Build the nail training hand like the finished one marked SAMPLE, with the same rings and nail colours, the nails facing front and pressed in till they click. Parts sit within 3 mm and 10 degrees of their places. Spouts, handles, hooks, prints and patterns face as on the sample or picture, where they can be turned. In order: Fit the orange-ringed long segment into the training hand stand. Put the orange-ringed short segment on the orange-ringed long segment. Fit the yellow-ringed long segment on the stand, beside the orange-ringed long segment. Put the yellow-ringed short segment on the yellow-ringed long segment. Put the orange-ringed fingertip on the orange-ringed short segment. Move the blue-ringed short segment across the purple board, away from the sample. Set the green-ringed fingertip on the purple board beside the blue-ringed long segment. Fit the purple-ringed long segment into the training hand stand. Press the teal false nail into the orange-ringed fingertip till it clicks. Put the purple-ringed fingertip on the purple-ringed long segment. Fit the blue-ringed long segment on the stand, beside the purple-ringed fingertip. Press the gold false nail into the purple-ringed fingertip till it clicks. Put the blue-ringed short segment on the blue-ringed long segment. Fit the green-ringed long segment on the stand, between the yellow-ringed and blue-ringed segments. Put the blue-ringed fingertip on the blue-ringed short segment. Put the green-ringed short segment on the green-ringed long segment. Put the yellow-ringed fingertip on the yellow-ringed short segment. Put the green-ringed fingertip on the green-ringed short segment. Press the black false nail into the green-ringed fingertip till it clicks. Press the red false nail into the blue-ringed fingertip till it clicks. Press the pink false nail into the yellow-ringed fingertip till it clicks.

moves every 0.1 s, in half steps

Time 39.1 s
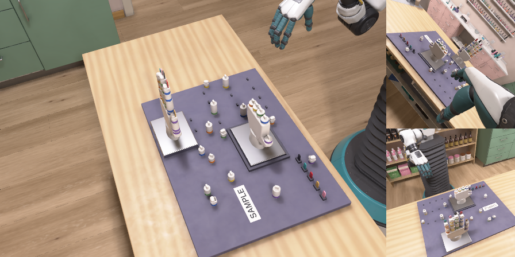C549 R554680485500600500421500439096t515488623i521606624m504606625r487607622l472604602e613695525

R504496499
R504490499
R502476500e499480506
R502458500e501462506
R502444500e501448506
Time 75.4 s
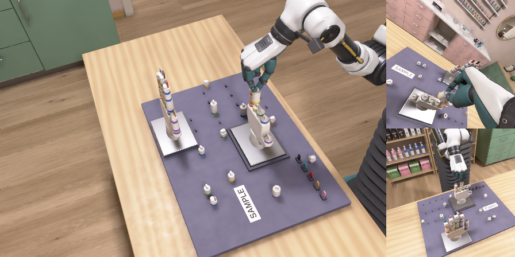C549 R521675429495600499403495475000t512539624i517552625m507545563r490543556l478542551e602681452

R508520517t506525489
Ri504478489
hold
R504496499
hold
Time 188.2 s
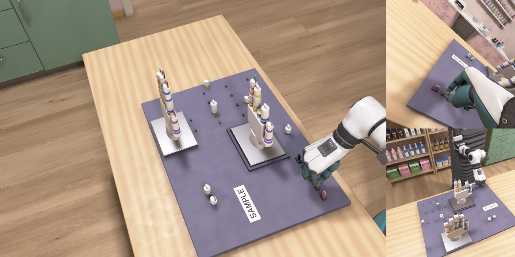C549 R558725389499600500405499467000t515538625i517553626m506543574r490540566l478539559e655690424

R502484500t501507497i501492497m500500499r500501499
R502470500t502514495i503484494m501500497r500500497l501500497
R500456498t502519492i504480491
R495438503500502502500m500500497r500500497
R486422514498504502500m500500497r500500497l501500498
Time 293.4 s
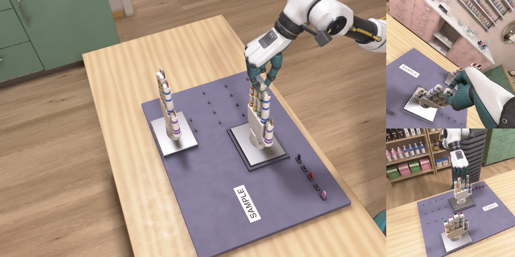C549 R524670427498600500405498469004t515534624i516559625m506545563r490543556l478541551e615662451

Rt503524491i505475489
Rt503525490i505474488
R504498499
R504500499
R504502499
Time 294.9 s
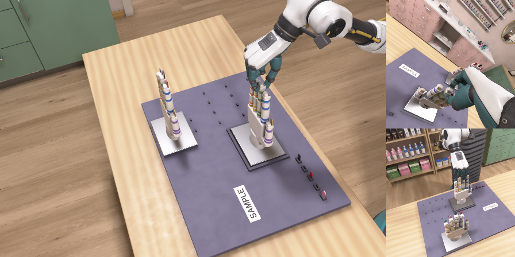C549 R523671426498600500405498469003t515534624i516558625m506545562r490543556l478541551e615662452

R506492499
hold
hold
R504496499
R504498499t503519493i504480492
R504498499t501506498i501493498
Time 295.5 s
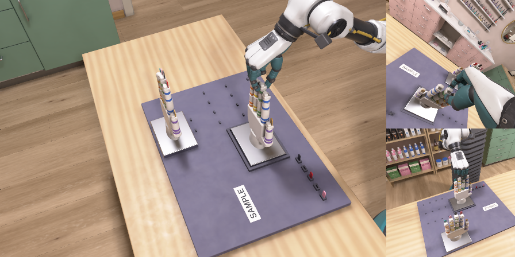C549 R524671426498600500405498469003t516534624i517559626m506545562r490543556l478541551e615662452

Rt500499500i499501500
Rt499497500i497503500
Rt500495500i499505500
R502498500t500493500i499508499m500499505r500500503l500500503
Rt500495500i500506499m500499504r500499503l500499503
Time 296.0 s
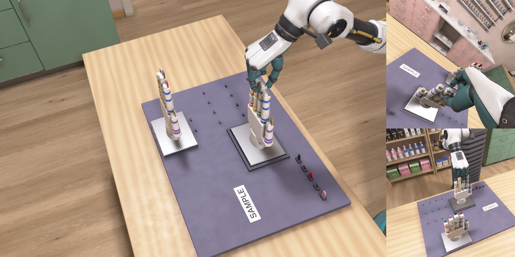C549 R524671426498600500405498469012t515528624i515564626m506545564r490542556l478541551e615662452

Ri500503500m500499508r500498507l501498506
R504492499m500500504r500499504l500499504
R504470499m500501504r500500504
R506448497t500500501m500500502r500500502l500500502
R517442490m500500502r500500502
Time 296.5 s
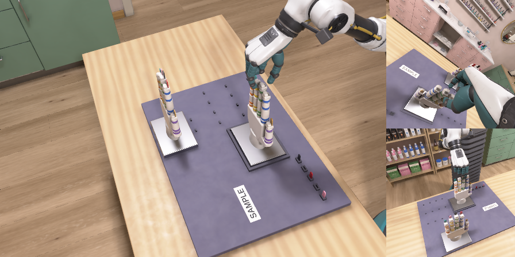C549 R524667426498600499405498469016t515526624i515568626m507544571r490541563l478540557e614661451

R535454481t500504501i500494500m500499503r500499503l501499502
R561470466500500498500t500506500
R585488455t500506499i500495499
R589516452t501514496i502487496m500500498r500500498l500500499
R581544455500498498500t500501500i499500500m500500501r500501500l501500500
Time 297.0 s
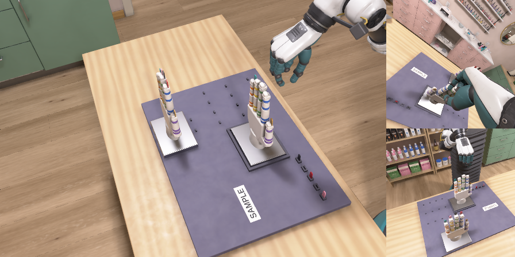C549 R539662418498600500405498469003t515534624i516559624m507543573r490540566l479539559e618666450

R561574464i499503501r500500501
R544594476500498498500r500500501l500500501
R526608485
R515612492500498498500
R509614495
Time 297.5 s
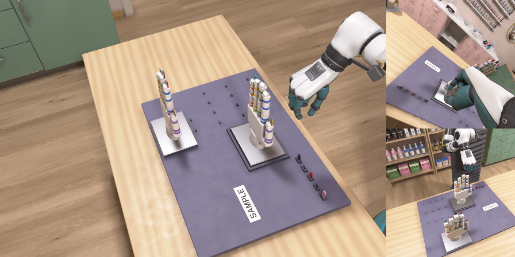C549 R549687412500600500405500468006t515532625i515562625m507543575r490540566l478539560e634680449

R506612497500498500500
R504612499
R502608498
R502588498
R502566498500500500500
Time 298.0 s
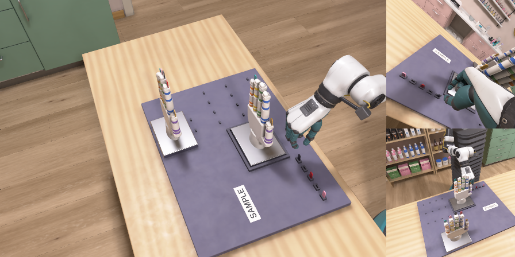C549 R550715412500600500406500467006t515532625i515562625m507543575r490540566l478539560e645686448

R502534498
hold
hold
R502496500
hold
R500500500
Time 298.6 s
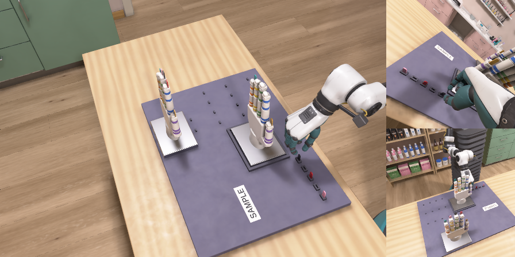C549 R550720412500600500406500467006t515532625i515562625m507543575r490540566l478539560e646687448

R500508498
R502512498
R502514498
R502512498
R502508498
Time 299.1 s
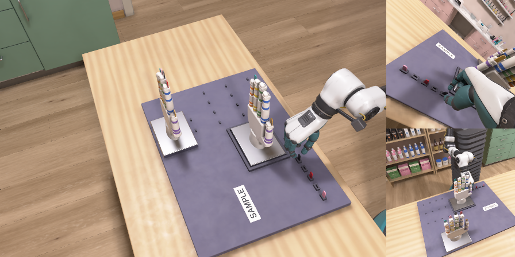C549 R550724412500600500406500467006t515532625i515562625m507543575r490540566l478539560e647687447

R502504498500498500500
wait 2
R502496500
Rt500506500i501495500
hold
Rt500506500i501495500
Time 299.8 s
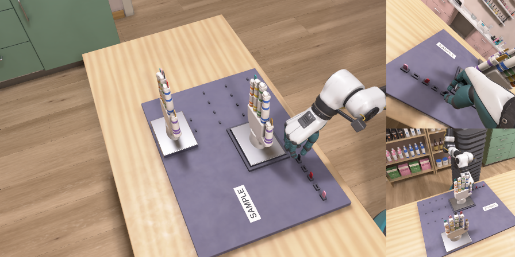C549 R550724412500600500406500466000t515536625i516558625m507543575r490540566l478539560e647687447

Rt500505500i500495500
Rt500505500i500495500
Rt500505500i501495500
R502492498t500505498i501496498m500500499
R502484498t501512495i502488495m500500497r500500498l501501498
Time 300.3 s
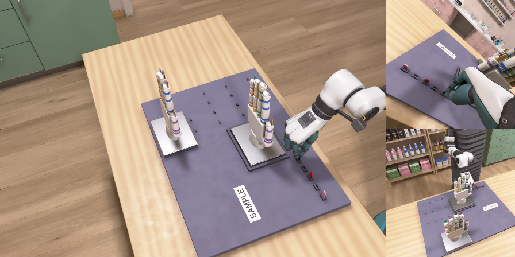C549 R550724412500600500406500466000t515540625i517554626m507543575r490540566l478539560e647687447

R500470498t502519491i503482491r500500497
R500452498t502520491i503481491m500500497r500500497l501500497
R502430500500502502500t502519492m500500497r500500497l501500497
R502410500500504502500i501481491m500500497r500500497
R500394500498506502500m500500497r500500497l500500498
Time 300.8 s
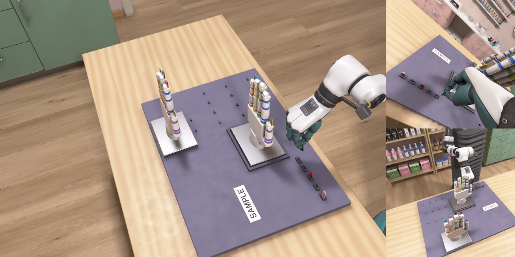C549 R550710412499600500406499467000t514543623i520553625m507543570r490540562l479540556e644686449

R498388500498508502500t504518493m500500497r500500497l500500498
R494386503497508504500
R489388509497508504500t506518493m500500497r500501497l500501498
R480392513497508504500
R469396518497510504500i502482492m500500497l500501498
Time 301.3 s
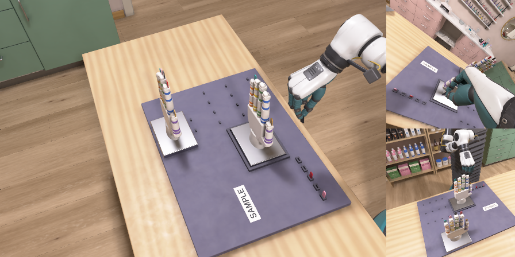C549 R547682414496600497404495474000t514542624i518553625m507543565r490541558l479540553e633679451

R456402524497510504500
R445412533497508504500t507519493m500501498r499501499l500501499
R436428538497508504500
R432440541497508504500
R440458536499506504500m500501500r500502499
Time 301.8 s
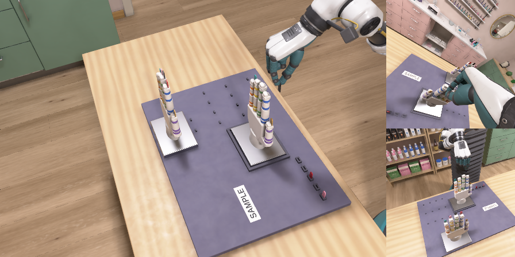C549 R532662423493600495402492482000t515542624i516554625m507544563r490542556l478542551e618665452

R456476526
R476490515
R491494505
hold
hold
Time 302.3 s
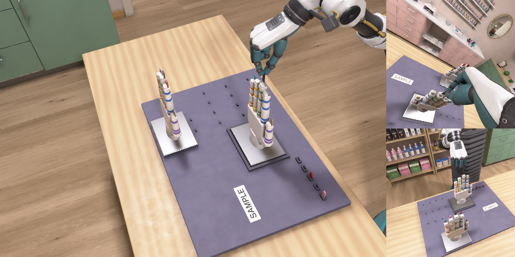C549 R525659427492600495402491483000t515542624i516554625m507545563r490543556l478542551e614661452

hold
hold
R504500499500498500500
R504502499502494500500
R504504499504490499500
R506504499504490499500
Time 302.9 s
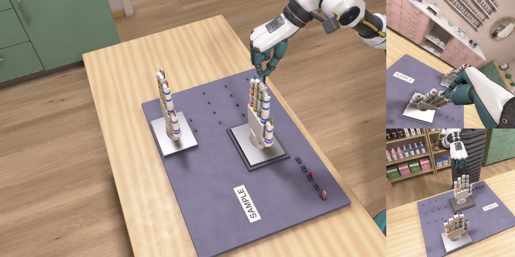C549 R525661427493600497403492478000t515542624i516554625m507545563r490543556l478542551e614661452

R506504499504492499500
R504506499
R502506498
R502506498
R504508499
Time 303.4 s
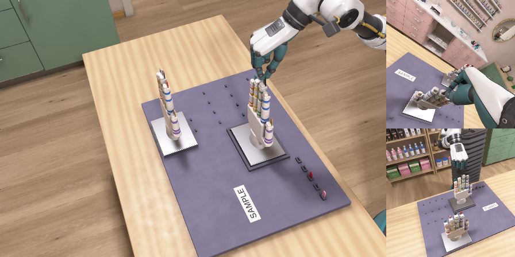C549 R525662427493600498403493476000t515542624i516554625m507545563r490543556l478542551e615661453

R504510499
R502494498
hold
hold
hold
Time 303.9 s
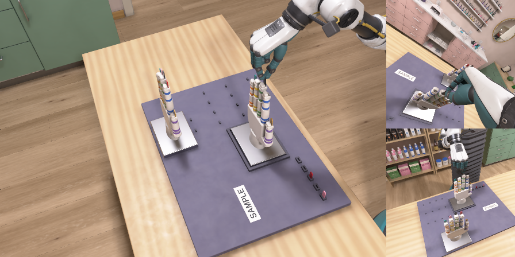C549 R525662427493600498403493476000t515542624i517554625m507545563r490543556l478542551e615661453

hold
hold
R504498499502500502500t506523488i505476488
R505500497508500503500t506525488i505475488
R505502495512500504500i505475487
